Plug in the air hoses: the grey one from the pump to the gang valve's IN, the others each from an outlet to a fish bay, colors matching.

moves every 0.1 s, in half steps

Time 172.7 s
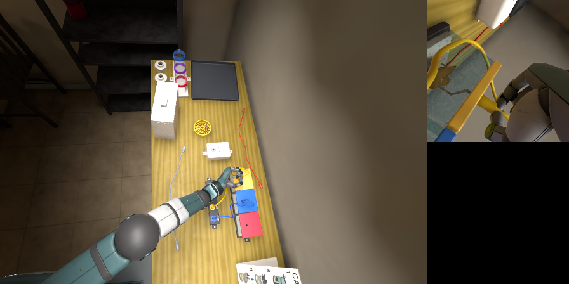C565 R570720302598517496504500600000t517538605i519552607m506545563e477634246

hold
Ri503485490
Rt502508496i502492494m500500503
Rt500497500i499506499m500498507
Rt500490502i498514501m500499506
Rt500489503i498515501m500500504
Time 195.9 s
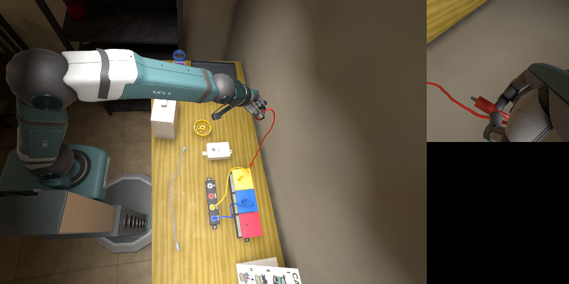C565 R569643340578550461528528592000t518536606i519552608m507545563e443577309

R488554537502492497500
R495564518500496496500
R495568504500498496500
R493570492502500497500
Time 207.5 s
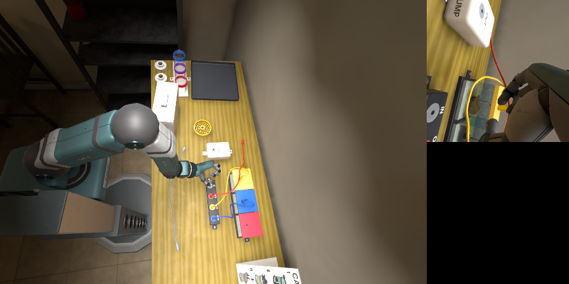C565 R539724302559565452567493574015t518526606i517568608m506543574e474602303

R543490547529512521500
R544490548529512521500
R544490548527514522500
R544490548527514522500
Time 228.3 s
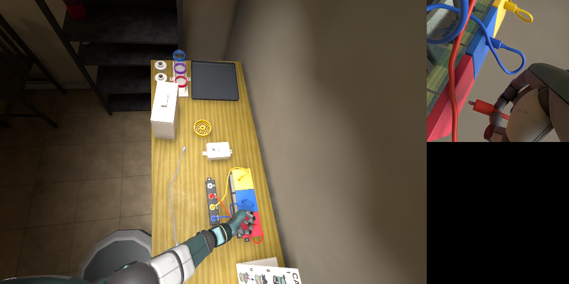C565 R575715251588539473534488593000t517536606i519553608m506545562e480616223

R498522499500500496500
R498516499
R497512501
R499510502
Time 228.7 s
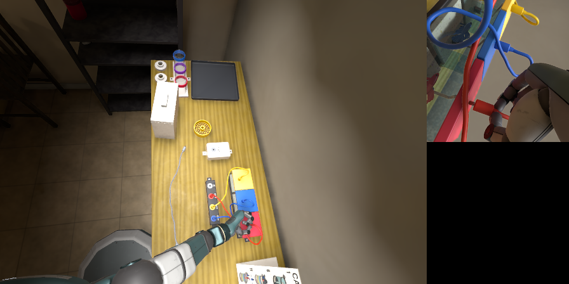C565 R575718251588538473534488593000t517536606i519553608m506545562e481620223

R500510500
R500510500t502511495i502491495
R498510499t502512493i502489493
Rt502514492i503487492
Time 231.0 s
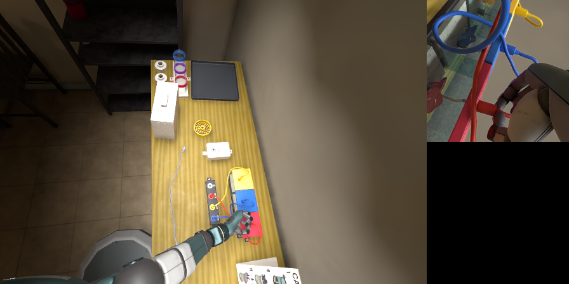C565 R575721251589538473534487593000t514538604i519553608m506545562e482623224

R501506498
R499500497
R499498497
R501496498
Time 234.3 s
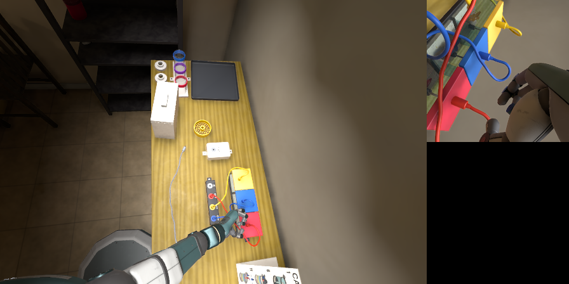C565 R565709251583548472533497594015t517526606i517568608m506544574e473604221

hold
R500498500496500503500
R497496501493498505500
R492490502487494507500
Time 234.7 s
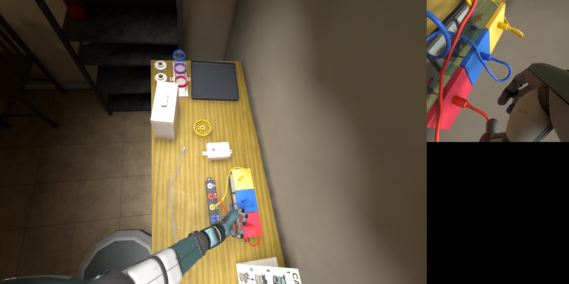C565 R564709251582549471532501595015t517526606i517568608m506544574e472603221

R487486502481492510500
R485484503476490514500
R484480505472486517500
R482480504472486517500
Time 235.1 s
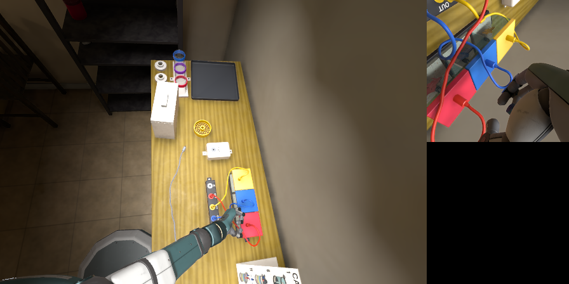C565 R561705251580551469522522595015t517526606i517568608m506544574e468597220

R482480504472484517500
R482480504471484518500
R484478505473482519500
R482480504474482518500
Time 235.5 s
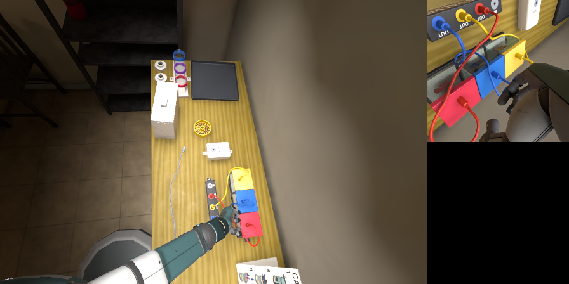C565 R557701252577555468506543590015t517526606i517568608m506544574e463592220

R483480502474482518500
R483480502476480519500
R482480504476480519500
R482480504476480519500
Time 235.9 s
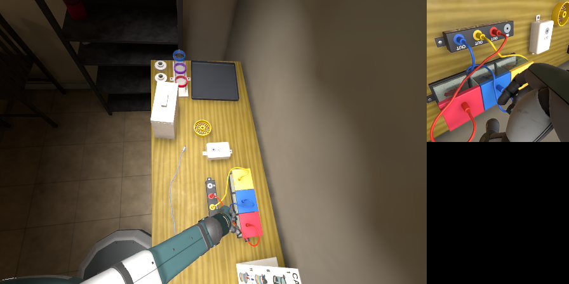C565 R553697253574559469486558580015t517526606i517568608m506544574e460589219

R483480502478478520500
R483484502478478520500
R481486501480478519500
R478492502480478519500
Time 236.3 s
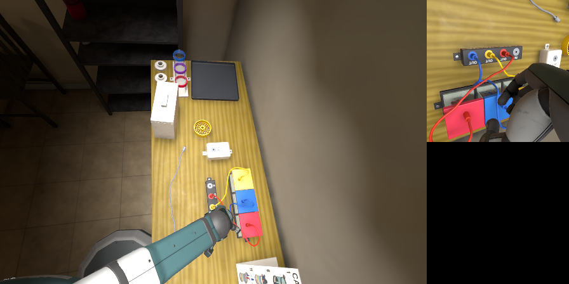C565 R548693253571565472465567566015t517526606i517568608m506544574e458588220

R475498500482476520500
R471506498481476522500
R471512498483476523500
R468520496484476521500
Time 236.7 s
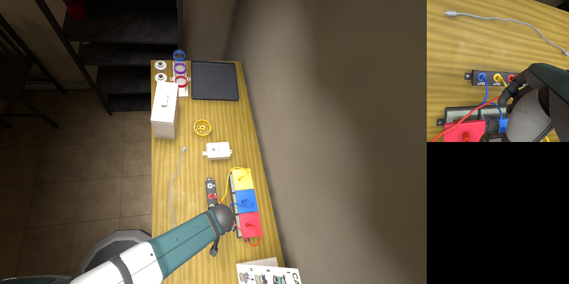C565 R542695253565572475444567548015t517526606i517568608m506544574e459590221

R464528494486476522500
R459538491486476522500
R457546492487476523500
R455548491487474523500
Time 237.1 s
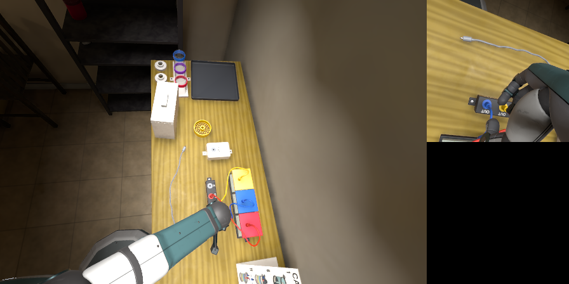C565 R533704251557579479426561530015t517526606i517568608m506544574e462593224

R455548491487474523500
R457548492489474524500
R457548492488476525500
R457548490490476526500
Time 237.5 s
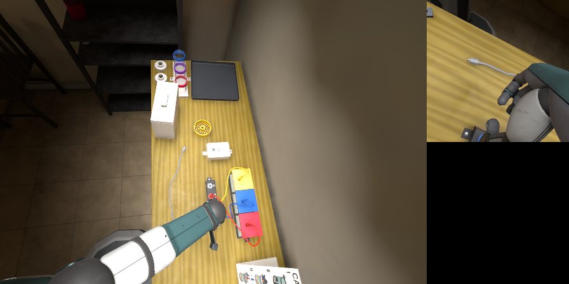C565 R523715250546587482413548510015t517526606i517568608m506544574e465598227

R456548489491476525500
R456548489493476526500
R455548491493476526500
R457548492494476527500
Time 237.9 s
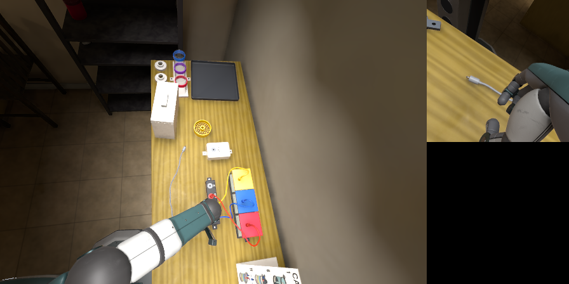C565 R512726248531594484405530490015t517526606i517568608m506544574e469605231

R457548490496476528500
R457546490496476528500
R457546490496478528500
R462542490497480526500
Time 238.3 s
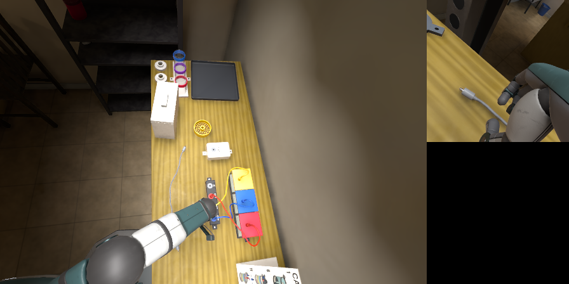C565 R503736246514598485404510473015t517526606i517568608m506544574e472613235

R469536494497484521500
R478524495498488515500
R486514497500494509500
R494506499
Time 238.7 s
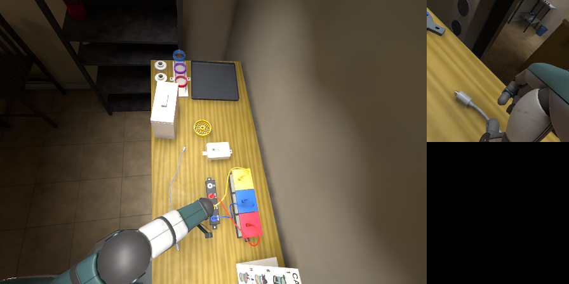C565 R498741245506599485406500466015t517526606i517568608m506544574e474619237

R498502499
R500500500500500500500
hold
R501500498
R499506493t500503499i500497499m500500499
R496512486500502500500t500501500i500499500m500500501
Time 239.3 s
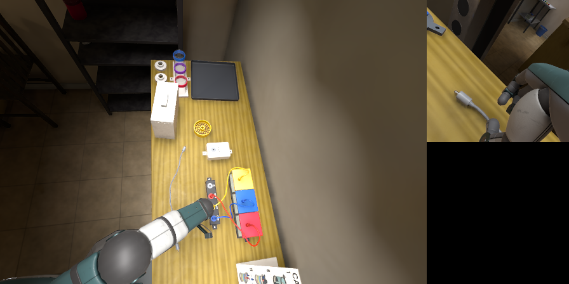C565 R498741244505599485406500466014t517527606i517567607m506544574e475620237

R495522476498506499500t500504499i500496499m500500499
R492532468498508499500t500499500i500500501m500500501
R492532468498508499500t500503499i500496499m500500499
R493528476498506499500t500499501i500501501m500500501
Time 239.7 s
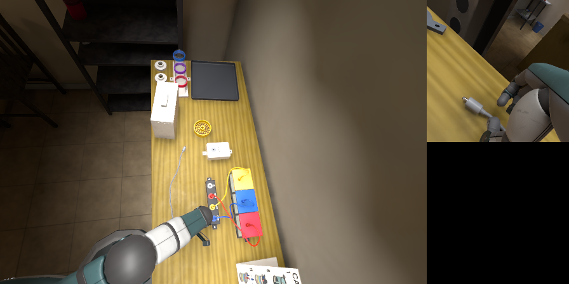C565 R496747238505599484404500471011t517529606i518565607m506544574e477622234

R497526485500504500500i500501500
R499526490500502500500
R498522495
R500518500
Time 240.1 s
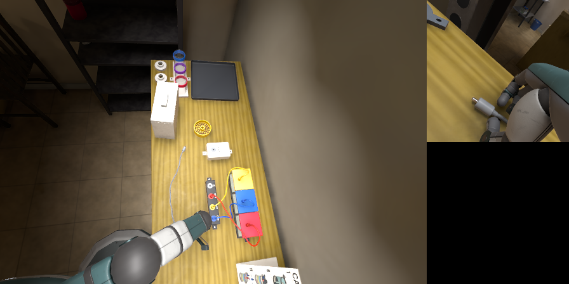C565 R496752236504599484404500473012t517528607i518566608m506544574e479626233

R499510502
hold
hold
Rt500505500i500495500
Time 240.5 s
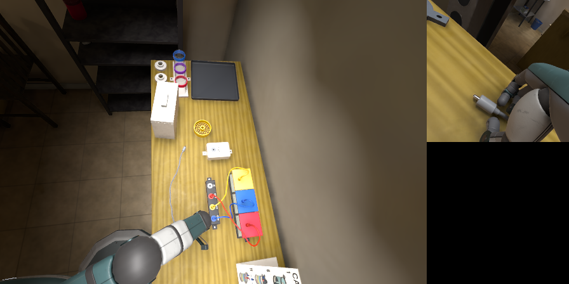C565 R496754236505599484404500473012t517528607i518566608m506544574e479627234

R499500497
R499500497500502500500
Rt500502500i501495500
Ri501495500
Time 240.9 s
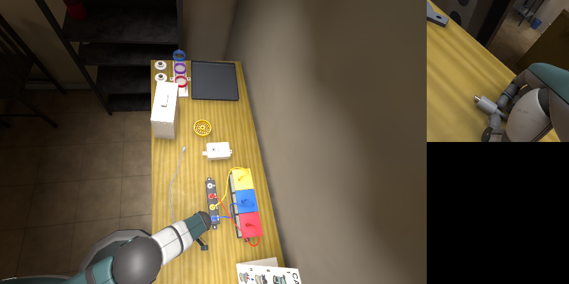C565 R496754235505599483403500474003t517533607i518560608m506544574e479627234

Rt500501500i500495500
Rt500503500i500495500
Rt500503500i500495500
Rt500503500i501495500
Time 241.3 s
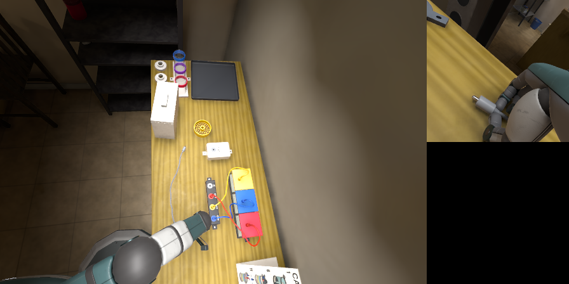C565 R496754235505599483404500474000t517535607i519555608m506544574e479627234

Rt501502498i501496498m500500499
R500502500t501510494i502490493m500500497
Rt502517490i503485489
Rt502518490i503484489m500500497
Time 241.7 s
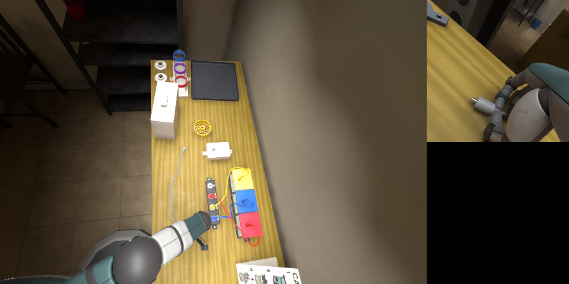C565 R496754235505599483404500474000t518537605i520553607m506544572e480627234

R500500500500500500500m500500497
Rm500500497
Rm500500497
Rm500500497
hold
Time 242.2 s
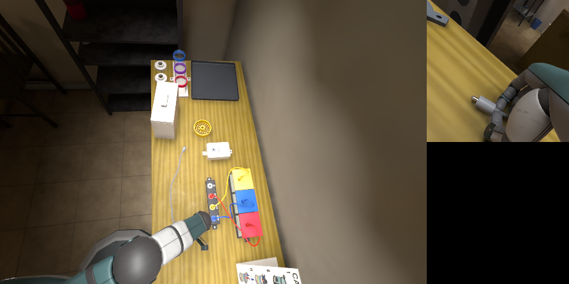C565 R496754235505599483404500474000t518537606i519553607m507544567e480627234

Rm500500497
hold
R500494500m500500497
R500484500
R500472500
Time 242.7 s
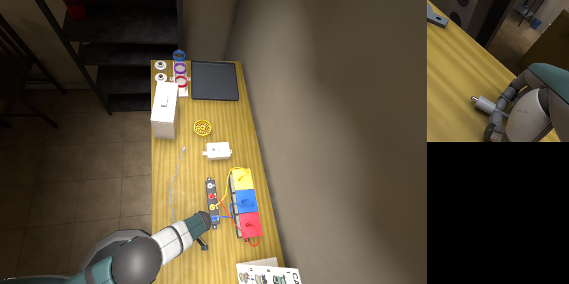C565 R496752236505599483404500474000t518537606i519553607m507544564e479626233

R501458503m500501499
R502450505500502496500
R504448509499506490500
R510452515498510483500
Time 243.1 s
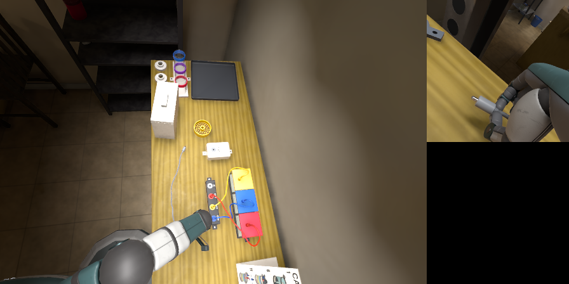C565 R496742237508598483403504475000t518537606i519553607m507545563e476617232

R515464522499514477500
R517476528499516472500
R518484529502520471500
R520486530503520470500
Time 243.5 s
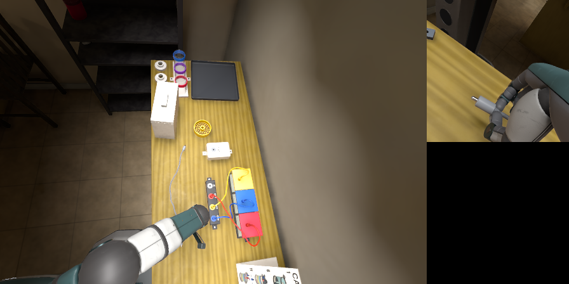C565 R501736242525595481403523487000t518537606i519553607m507545563e471609233

R520488530505522471500
R520488530507522472500
R520490530508522473500
R520488530510524474500
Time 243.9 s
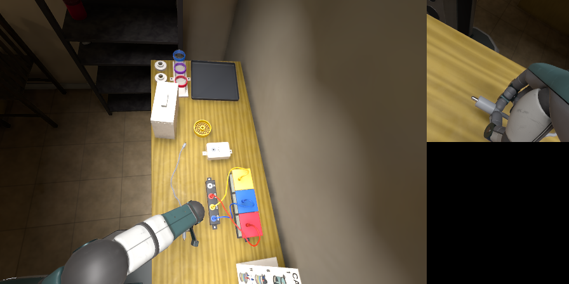C565 R506734249542589480410543504000t518537606i519553607m507545563e466604233

R518488529510524474500
R520488530512524475500
R521490528513524477500
R521488528514524478500
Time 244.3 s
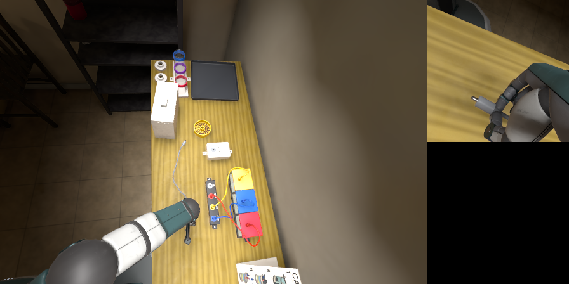C565 R510731255553582478422558524000t518537606i519553607m507545563e463600234

R518488529517526478500
R517488530517526477500
R519488531518524480500
R518490529520524481500
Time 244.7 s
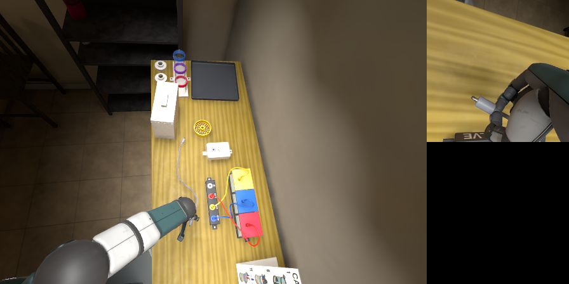C565 R515728262561575477438564546000t518537606i519553607m507545563e461598234

R518490529520524481500
R518488529521524482500
R517486530522524485500
R517488530524524486500
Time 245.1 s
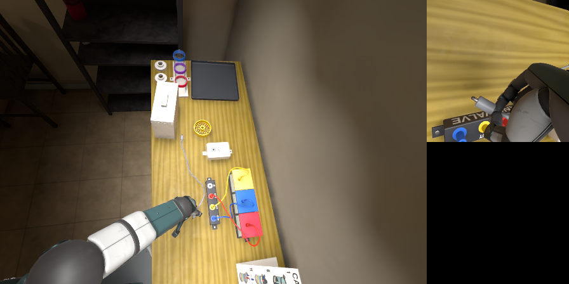C565 R519726267566571476457562565000t518537606i519553607m507545563e459597234

R517488530524522486500
R518488529526522487500
R518488529526522487500
R517488528527522488500
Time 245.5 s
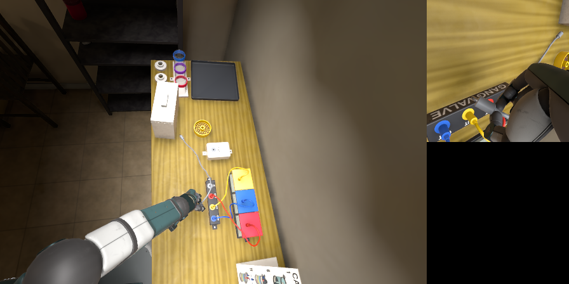C565 R524723274569569477475552582000t518537606i519553607m507545563e459596234

R517488528529520489500
R517490528529520489500
R518490529531520490500
R517488528528518491500
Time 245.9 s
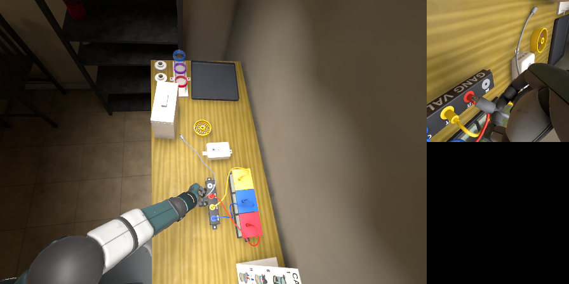C565 R528721280571568481493534594000t518537606i519553607m507545563e459597235

R514490524524514493500
R510492519521510496500
R507496513514506496500
R503498506508504498500
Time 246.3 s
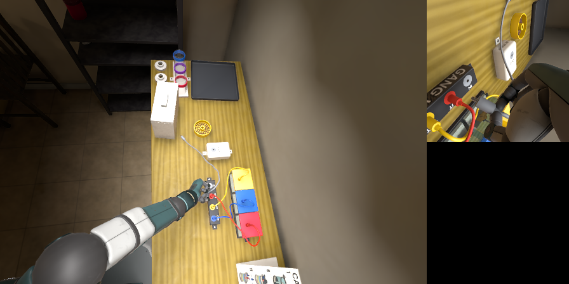C565 R530719284572567485502520598000t518537606i519553607m507545563e460599236

R501498503
R499498502501500498500
hold
R500500500
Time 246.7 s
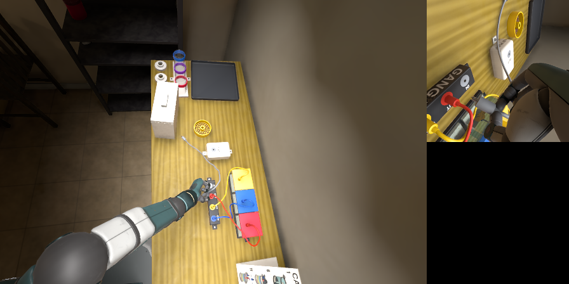C565 R530719284573567486503518598000t518537606i519553607m507545563e460599237

hold
hold
hold
hold
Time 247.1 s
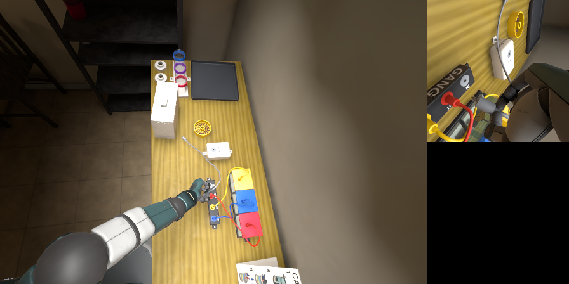C565 R530719284573567486503518598000t518537606i519553607m507545563e460599237

R500488500
R500476500
R500460500
R500448500
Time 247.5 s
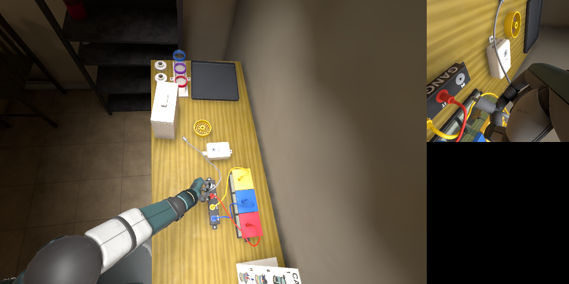C565 R530714284573567486503518598000t518537606i519553607m507545563e458596235

R500440500498498499500
R500434500499498497500
R500420500498496495500
R500408500497494494500
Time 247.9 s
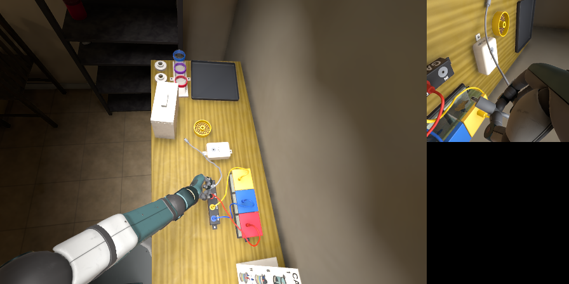C565 R530699285575565487501519598000t518537606i519553607m507545563e451587230

R499400497495492493500
R499394497495492493500
R501394498496492491500
R502394501496494491500
